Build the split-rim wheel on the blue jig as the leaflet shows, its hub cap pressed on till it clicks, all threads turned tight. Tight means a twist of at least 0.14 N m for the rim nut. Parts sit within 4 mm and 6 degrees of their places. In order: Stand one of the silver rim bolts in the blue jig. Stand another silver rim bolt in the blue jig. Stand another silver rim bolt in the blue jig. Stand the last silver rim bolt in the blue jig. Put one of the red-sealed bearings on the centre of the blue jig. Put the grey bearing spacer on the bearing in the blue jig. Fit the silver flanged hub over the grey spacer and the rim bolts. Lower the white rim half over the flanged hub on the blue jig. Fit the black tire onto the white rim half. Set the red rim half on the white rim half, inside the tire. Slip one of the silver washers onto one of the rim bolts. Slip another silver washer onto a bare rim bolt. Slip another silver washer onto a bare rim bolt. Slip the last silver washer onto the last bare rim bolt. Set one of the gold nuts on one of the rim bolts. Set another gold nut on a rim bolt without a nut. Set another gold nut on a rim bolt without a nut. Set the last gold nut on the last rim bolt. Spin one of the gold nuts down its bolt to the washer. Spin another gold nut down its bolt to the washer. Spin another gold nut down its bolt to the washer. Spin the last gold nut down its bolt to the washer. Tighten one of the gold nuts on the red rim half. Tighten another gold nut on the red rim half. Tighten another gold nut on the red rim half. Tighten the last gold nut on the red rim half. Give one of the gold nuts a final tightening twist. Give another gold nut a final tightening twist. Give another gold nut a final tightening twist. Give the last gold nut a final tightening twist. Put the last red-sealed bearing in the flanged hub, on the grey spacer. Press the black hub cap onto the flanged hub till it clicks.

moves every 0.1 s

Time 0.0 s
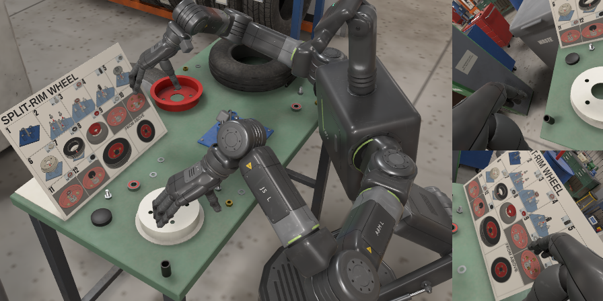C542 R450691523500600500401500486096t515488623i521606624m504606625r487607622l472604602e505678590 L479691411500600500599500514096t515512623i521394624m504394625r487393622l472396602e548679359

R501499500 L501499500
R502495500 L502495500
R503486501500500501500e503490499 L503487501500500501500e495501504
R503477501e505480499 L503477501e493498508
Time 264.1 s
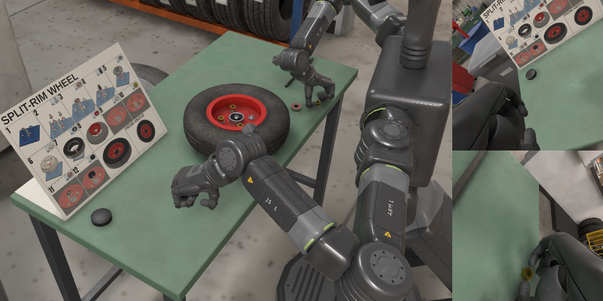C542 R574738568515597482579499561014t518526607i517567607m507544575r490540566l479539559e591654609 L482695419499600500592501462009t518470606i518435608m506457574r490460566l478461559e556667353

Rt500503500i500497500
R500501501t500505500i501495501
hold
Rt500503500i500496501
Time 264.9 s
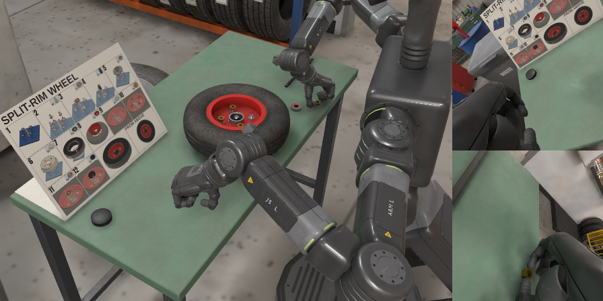C542 R575738568515597482579499561007t517530606i518561607m507544574r490540565l478539559e591654610 L482695419500600500592501462009t518470606i518435608m506457574r490460566l478461559e556667353

Rt500503499i500497499m500500497
Ri500496500m500500497r500500497l501501497
Rt501502499m500500497r500500497
Rm500500497l500500498
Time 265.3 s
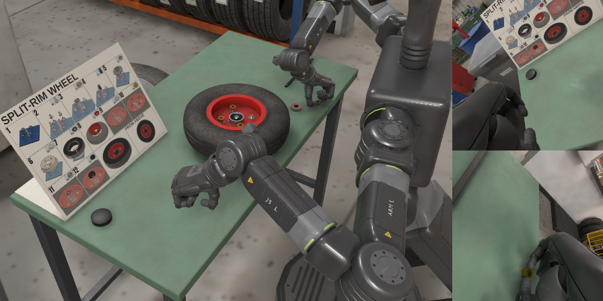C542 R575738568515597482579499561005t518532606i518560607m507544570r490540561l479540555e591654610 L482695419499600500592501462009t518470606i518435608m506457574r490460566l478461559e556667353

Rt500503499m500500497r500500497l500500498
Ri501496499m500500497
R498491499m500500497r500501498l500501498
R496474497
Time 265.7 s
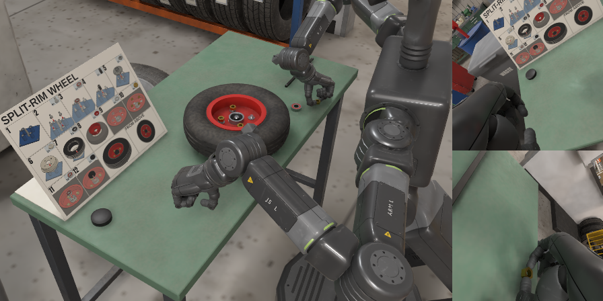C542 R574736568515597482579499561005t517532607i519560608m507544566r490541559l479540553e591653609 L482695419500600500592500462009t518470606i518435608m506457574r490460566l478461559e556667353

R490465493500495500500t500502499r500501499l500501499
R481468487500488500500t500501499i500497499r499501500
R473475482500483500500t500502499l500500501e469482480
R469480479499481500500t500501499e466482476
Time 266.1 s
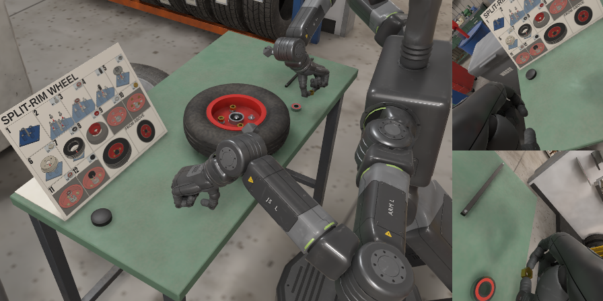C542 R565723562518597485567500574005t517532607i518560608m507544565r490541558l478541553e585646605 L482695419499600500592501462009t518470606i518435608m506457574r490460566l478461559e556667353

R467481478499481500500m500500501
R468482478500481500500m500500502r500500501l501500501
R467480478500481500500e471477467
R468481478500481500500r500500501e475472464
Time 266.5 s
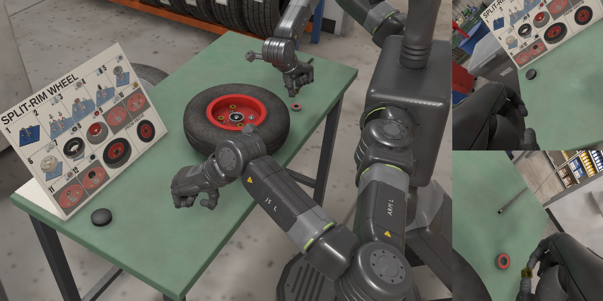C542 R551716552522597490544499590005t517532607i518560608m507544567r490541559l479541554e572638593 L482695419500600500592500462009t518470606i518435608m506457574r490460566l478461559e556666353

R468481478500481501500e480471463
R468482478499481501500e483479466
R468481478499481501500e486481467
R469481479500481500500e488480465
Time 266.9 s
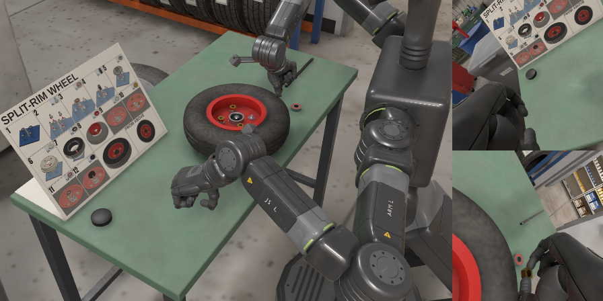C542 R538708543524597496517500598005t517532607i518560608m507544567r490541560l479541554e564628578 L482695419500600500592500462009t518470606i518435608m506457574r490460566l478461559e556667353

R468481478500481500500e489484468
R468481478500481501500
R469484479500481501500
R473490481500481501500
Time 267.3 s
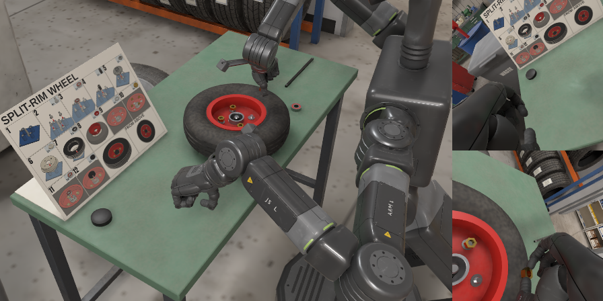C542 R526701535524597502493499600005t517532607i518560608m507544567r490541560l479541554e559624566 L482695419500600500592501462009t518470606i518435608m506457574r490460566l478461559e556666353

R477504484499484501500
R482523488499490501500
R488537493500495500500t501503498i501495498r500500499
R495541497m500500499l500500499
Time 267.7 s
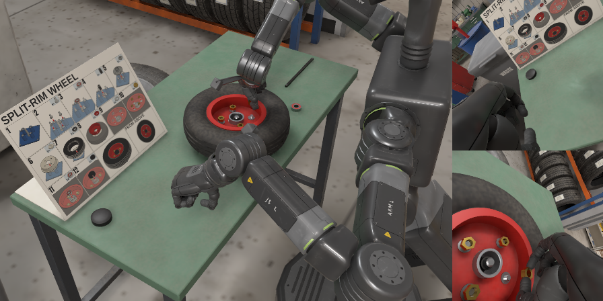C542 R517711529524597506477500597005t518532606i518560608m507544567r490541559l479541554e554630561 L482695419500600500592500462009t518470606i518435608m506457574r490460566l478461559e556666353

R500531499m500500498r500501498e489521497
R502515501t500503499l500500499e495512501
R501503501
Rt499501499i500497499
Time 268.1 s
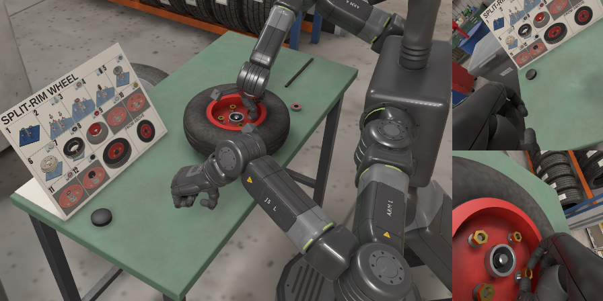C542 R517718529524597506477500597005t518532607i518560608m507544565r490542558l478541553e551635560 L482695419500600500592501462009t518470606i518435608m506457574r490460566l478461559e556666353

Rm500500502r500499501l501500501
Rr500499502
R503500500500500501500i501496498
R504500500500501502500
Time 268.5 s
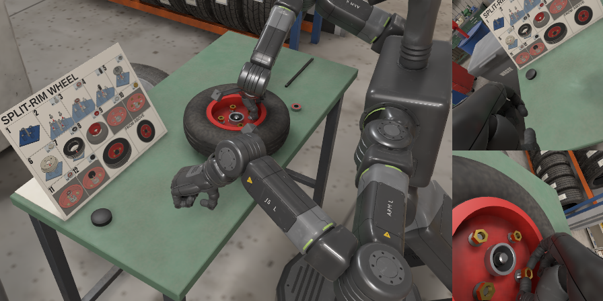C542 R518718529523597506477500597005t518532607i518560608m507544567r490541560l479541554e551635560 L482695419500600500592500462009t518470606i518435608m506457574r490460566l478461559e556666353

R503500500
hold
hold
R501501501499500499500
R501503501
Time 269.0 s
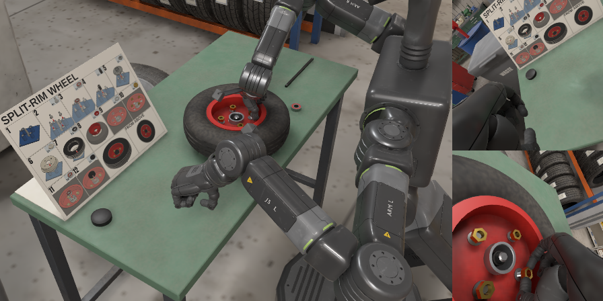C542 R518718529523597505478500597005t518532607i518560608m507544567r490541560l479541554e551635561 L482695419500600500592500462009t518470606i518435608m506457574r490460566l478461559e556666353

R501504501
R501503500
R501502500
hold
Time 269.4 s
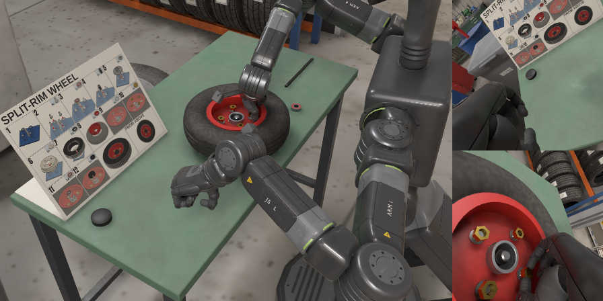C542 R518720529523597505478500598005t518532607i518560608m507544567r490541560l479541554e550636561 L482695419500600500592500462009t518470606i518435608m506457574r490460566l478461559e556666353

hold
Rt500502499l500500501
hold
Rt500501499i500498499l501500500
Rt499500500i500499500l500500499
Rt500499500i500501500
Rt500498500i500502500
Rt500497501i500502500
Rt500498500
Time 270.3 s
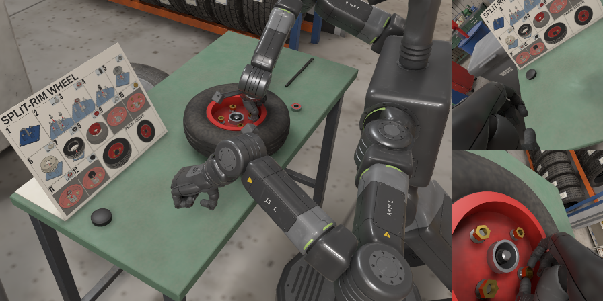C542 R518720529523597505478500597008t518530607i518562608m507544567r490541560l478541554e550636561 L482695419500600500592500462009t518470606i518435608m506457574r490460566l478461559e556666353

Ri500501500
Ri500502500m500500502r500500502l500500502
Rm500499505l501498503
Rm500499505r500500503
Rl501499503
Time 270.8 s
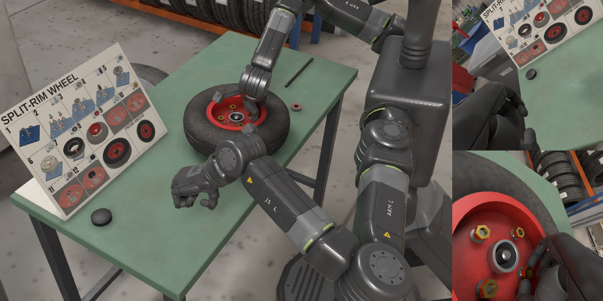C542 R518720529523597505478500597010t518529607i518564608m507543571r490541562l479539556e550636560 L482695419500600500592500462009t518470606i518435608m506457574r490460566l478461559e556666353

Rm499501502r500500502
Rm499501502
Rr500499501
R501499501r500499501
R501496501
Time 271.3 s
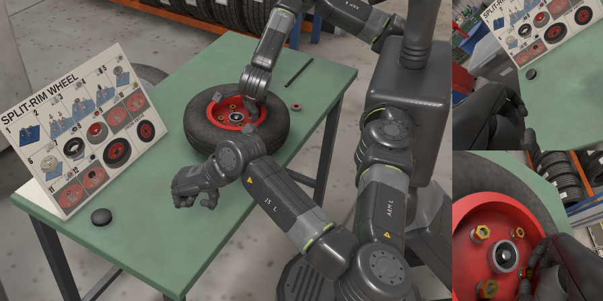C542 R518720529523597505478500597010t518529607i518565608m506544574r490540565l479539558e550636560 L482695419500600500592500462009t518470606i518435608m506457574r490460566l478461559e556666353

R501484501
R501470501
R501463501r500500501l500500501
R501467501i499500500
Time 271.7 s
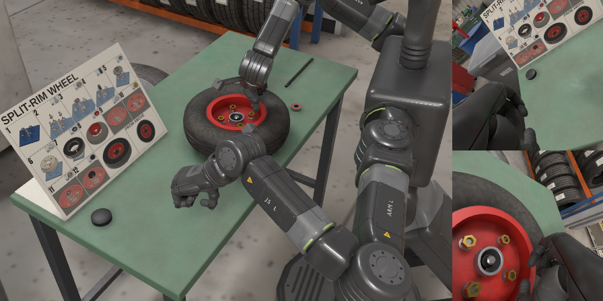C542 R518708529523597505478500597010t518529607i518565608m506544574r490540565l479539559e553631562 L482695419500600500592500462009t518470606i518435608m506457574r490460566l478461559e556666353

R501480500
R500492500
hold
hold
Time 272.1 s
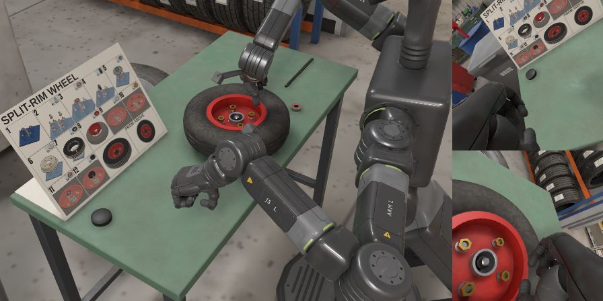C542 R518705529523597505478500597010t518529607i517565608m506544574r490540566l479539559e555629562 L482695419500600500592500462009t518470606i518435608m506457574r490460566l478461559e556666353

hold
Rt500500501i500501502
Rt500494509i498509511
Rt501479517i497524517
Rt500469515i498532512
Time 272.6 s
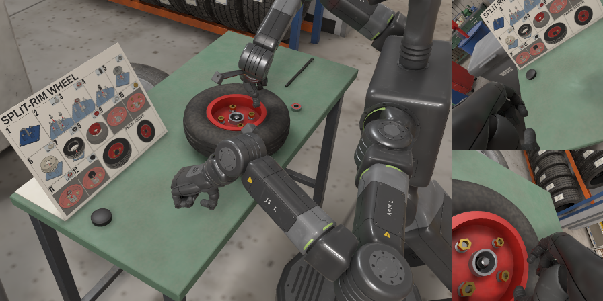C542 R518705529523597505478500597034t518515621i514584624m506544574r490540566l479539559e555629562 L482695419500600500592500462009t518470606i518435608m506457574r490460566l478461559e556666353

Rt498468507i500525504
R501499501i501514499
Rt498490499i501507499
hold
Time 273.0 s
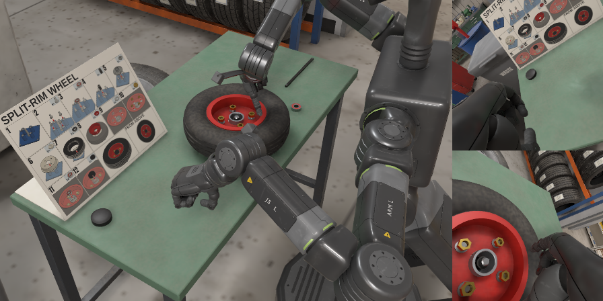C542 R518705529523597505478500597069t516490624i515604624m506544574r490540566l479539559e555629562 L482695419500600500592500462009t518470606i518435608m506457574r490460566l478461559e556666353

hold
hold
R501496501t500501500i499500500
R500492501500500501500t499503501i499498501
R500493501500500502500
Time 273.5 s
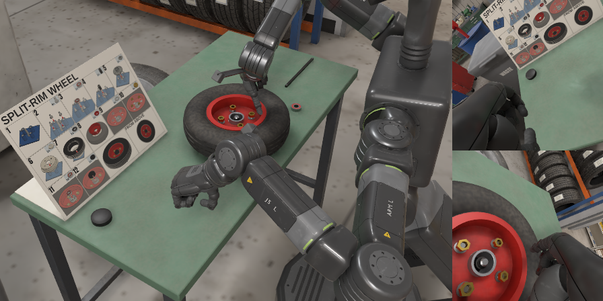C542 R518704529523597505478500597070t516489623i515604624m506544574r490540566l479539559e555628562 L482695419500600500592500462009t518470606i518435608m506457574r490460566l478461559e556666353

R501497501t499505501i500498501
R501500501499500502500t500505501i500496501
R501501501499500502500t500510502i500490502m500500499r500500499l500500499
R501501501500500502500t500503500i500497500m501500500r500500501l501500500
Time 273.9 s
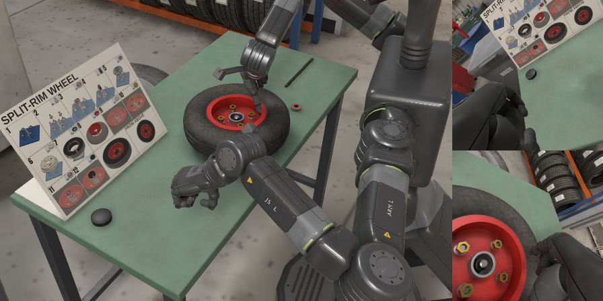C542 R518703529520598504478500597058t515496625i515595627m506544574r490540566l479539559e556627563 L482695419500600500592500462009t518470606i518435608m506457574r490460566l478461559e556666353

R501501500500500502500t500503500
R501501500499499502500t500501499i500506498m500500501r500500501l500500501
R501501500499499502500t500503500i500502498
R501501501500500503500t500502500i500499499
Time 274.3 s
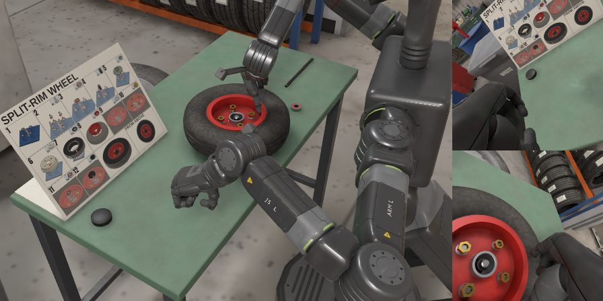C542 R518704529517598504477500597054t515500625i515594627m506544574r490540567l479539560e556627563 L482695419500600500592500462009t518470606i518435608m506457574r490460566l478461559e556666353

R501501501t500510501i500496501m500500498r500500498l500500499
R500501501499500502500t500501500i500504499m500499500r500500499l501500500
R500501501499500502500t500502499i500498498m500500501
R501502501499500502500t500500499i500497498m500500501r500500501
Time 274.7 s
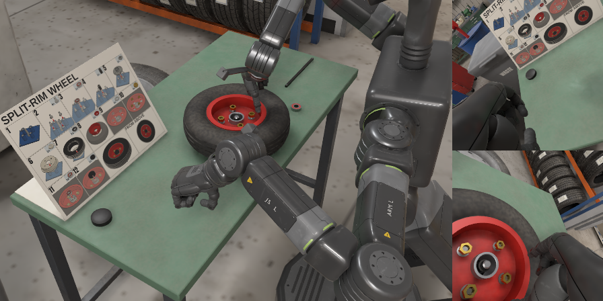C542 R518705529514599503477500597049t515504625i515593627m506543574r490540565l479539560e556627564 L482695419500600500592500462009t518470606i518435608m506457574r490460566l478461559e556666353

R501502501500500502500t500503500i500497498
R501502501500500502500t500505500i500494499
R501501501500500502500t500505500i500495500
R501501501499500502500i500494500
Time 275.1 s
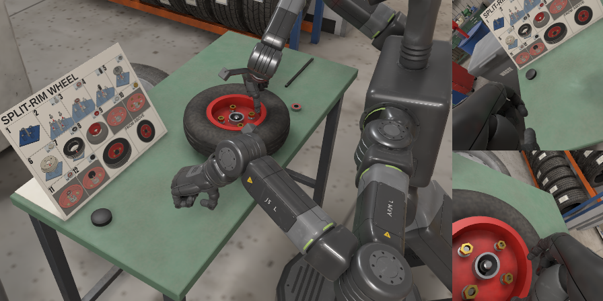C542 R518706529511599503477499597042t515508624i515586625m506544574r490540566l479539560e556627564 L482695419500600500592500462009t518470606i518435608m506457574r490460566l478461559e556666353

R500501501499500502500t500504500i500494500
R500501501499500502500t500504500
R501501500500500502500i500495500
R501502500500500502500t500503500i500495500
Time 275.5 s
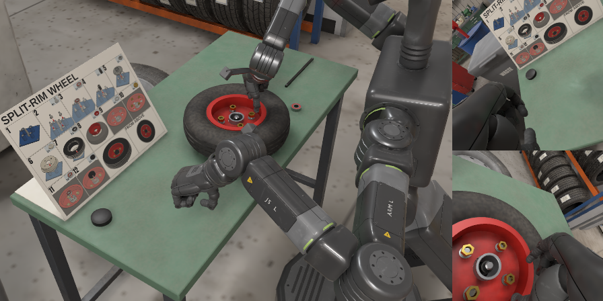C542 R518706529508600502477500597033t515513624i515579625m506544574r490540566l479539560e557628565 L482695419500600500592500462009t518470606i518435608m506457574r490460566l478461559e556666353

R501502501500500502500t500503500i500495500
R501502501499500502500t500504500i500495500
R501501501499500502500t500504500i500495500
R500501501499500502500t500504500i500495500
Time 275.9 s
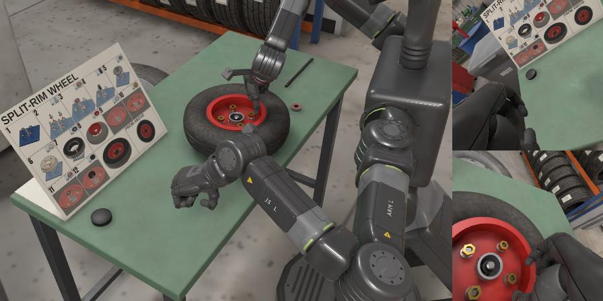C542 R518707529506600502477500597027t515517624i515574625m506543574r490540566l479539560e557628565 L482695419500600500592500462009t518470606i518435608m506457574r490460566l478461559e556666353

R500501501500500502500t500506500i500495500
R501502501500500502500t500504500i500496500
R501502500500500502500t500504500i500495500
R501501501499500502500t500504500i500496500
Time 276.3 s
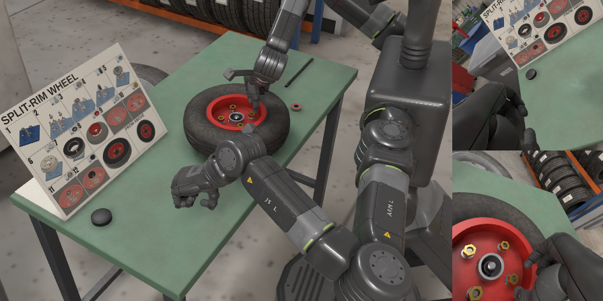C542 R517708529503600501477499597018t515522624i515567625m506543574r490540566l479539560e557628566 L482695419500600500592500462009t518470606i518435608m506457574r490460566l478461559e556666353

R501502501499500502500t500504500i500496500
R501506501500500502500t500505500
R501511501t500505500
R500508501t500502499i500497499
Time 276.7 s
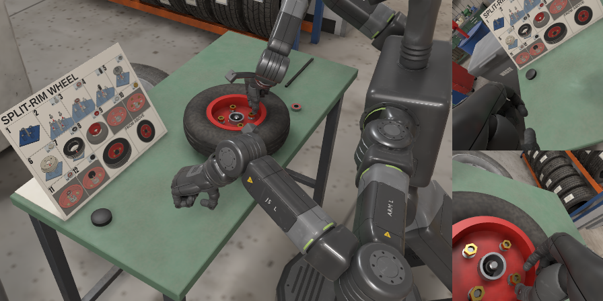C542 R518711529500600501477499597010t515528624i516564625m506543574r490540566l479539560e556629566 L482695419500600500592500462009t518470606i518435608m506457574r490460566l478461559e556666353

R500503500t500508498i501490498m500500498r500500498l500501498
Rt500501500i500499500m500501500r500500499l500501500e500497497
Rt501507499i501495499m500500499r500500499l500500499
Rt500498501i499505501m500500501r500500501l500500501
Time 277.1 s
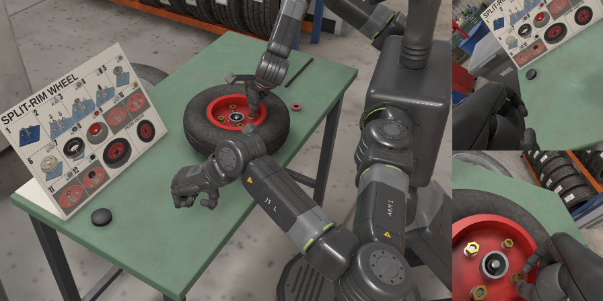C542 R517712528500600501477499597004t515533624i516559625m506544574r490540565l479539559e556629565 L482695419500600500592501462009t518470606i518435608m506457574r490460566l478461559e556666353

hold
R500504502l500500501
R500512502499501501500
R500514501
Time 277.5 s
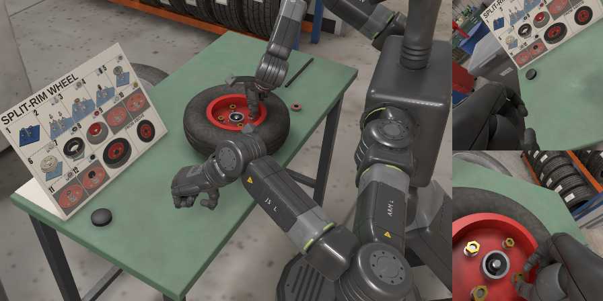C542 R517714529500600501478499597007t515531624i515562625m506544574r490540566l479539560e555630565 L482695419500600500592500462009t518470606i518435608m506457574r490460566l478461559e556666353

R501507501499500500500
R500501501
hold
hold
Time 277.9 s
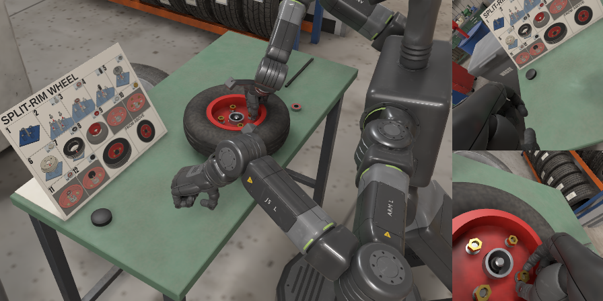C542 R517716529500600500478500597008t515530624i515562625m506544574r490540566l479539560e555632565 L482695419500600500592500462009t518470606i518435608m506457574r490460566l478461559e556666353

R497499495
R494499489
R500500491
R509500497
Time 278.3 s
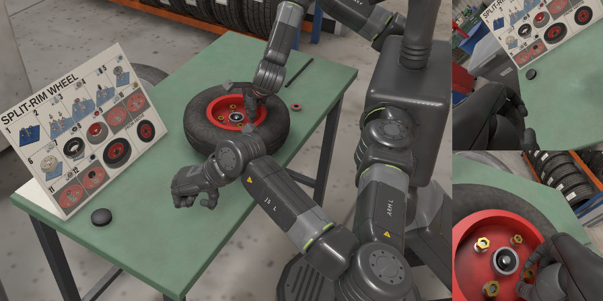C542 R516716526500600500478500597011t515530624i515568626m506544574r490540566l479539560e553632563 L482696419500600500592500462009t518470606i518435608m506457574r490460566l478461559e556666353

R514500502
R514499505i501493499
R508499512i501492498
R500499518i501492498
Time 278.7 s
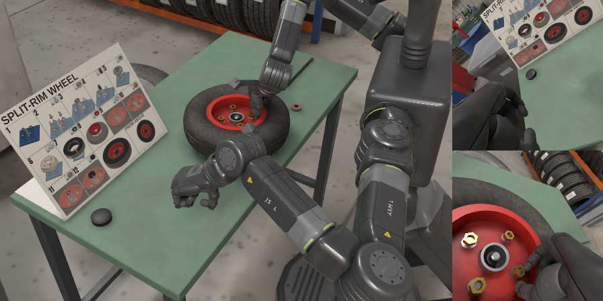C542 R520716529500600500478500597007t515530624i516562625m506544574r490540566l479539560e555631566 L482695419500600500592501462009t518470606i518435608m506457574r490460566l478461559e556666353

R493499515i500497499
R489499506i500502501
R487500500i499503501
R487500496t505506499
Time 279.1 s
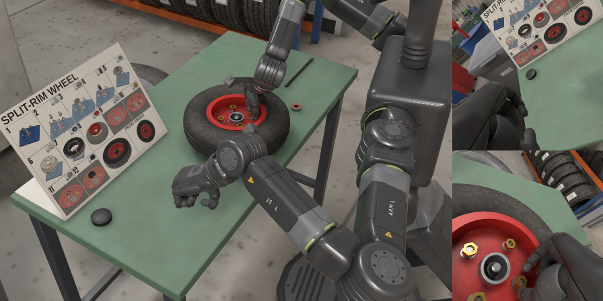C542 R516716531500600500477500597014t509524625i515562625m506544574r490540566l479539560e555632567 L483695419499600500592501462009t518470606i518435608m506457574r490460566l478461559e556666353

R492500489t508508499
R500500484t508510499
R508500488
R513499496t499500500
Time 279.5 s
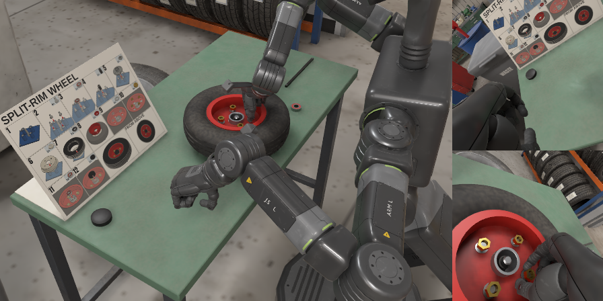C542 R516716526499600500478500597007t518533624i515566626m506544574r490540566l479539560e553633563 L482696419500600500592500462009t518470606i518435608m506457574r490460566l478461559e556666353

R516499502t498498500
R515500505t498497500i500495499
R508500512i501493498
R500499518
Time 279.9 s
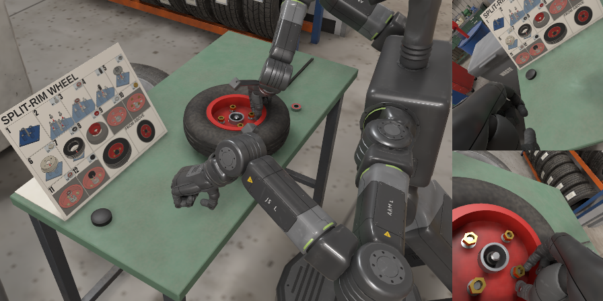C542 R520717530500600500478500597007t516530624i516562625m506544574r490540566l479539560e555632566 L482695419499600500592501462009t518470606i518435608m506457574r490460566l479461559e556666353

R492499514
R489500505i499501500e499499497
R487500500t501503500i499502501
R487499496t505505500
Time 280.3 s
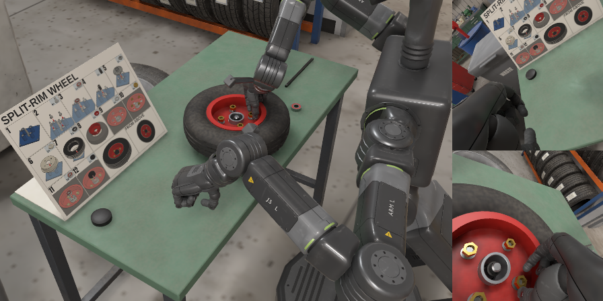C542 R517716531500600500477500597013t509525625i515562625m506544574r490540566l479539560e556631567 L482695419499600500592501462009t518470606i518435608m506457574r490460566l479461559e556666353

R492500489t508507500
R500500483t508510499
R508500488
R513499496t499500500
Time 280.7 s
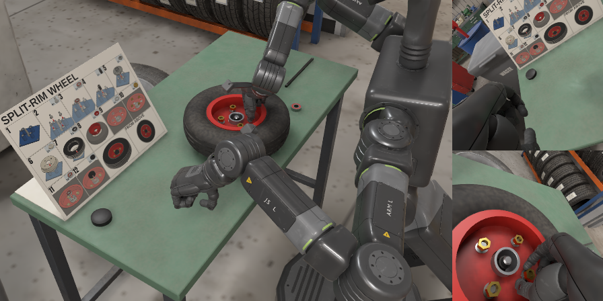C542 R516716526499600500478500597007t517533624i515567626m506544574r490540566l479539560e553632563 L482696419500600500592500462009t518470606i518435608m506457574r490460566l479461559e556666353

R516500502
R515500505i500494499
R508500512i501493498
R499499518t499499500i501493498
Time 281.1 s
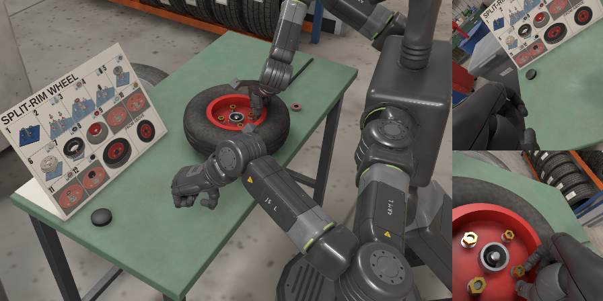C542 R520717529500600500478500597007t516531625i516562625m506544574r490540566l479539560e555631566 L482695419499600500592501462009t518470606i518435608m506457574r490460566l479461559e556666353

R492499514i500498500
R489499506i500501501
R487499500
R487500496t506505499i500501500
